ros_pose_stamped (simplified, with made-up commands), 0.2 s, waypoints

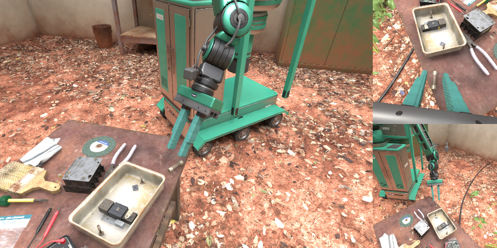R 624 588 70, 55 17 -82, 22 -97 -6, 36. Camera 834 1008 477, -41 -71 -57, -87 49 0
pose: {position: {x: 0.6240, y: 0.5885, z: 0.0695}, orientation: {x: -0.948, y: -0.099, z: -0.296, w: 0.060}}
gripper: {position: 0.0360}

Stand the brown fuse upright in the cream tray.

pose: {position: {x: 0.6204, y: 0.5879, z: 0.0553}, orientation: {x: -0.940, y: -0.123, z: -0.315, w: 0.042}}
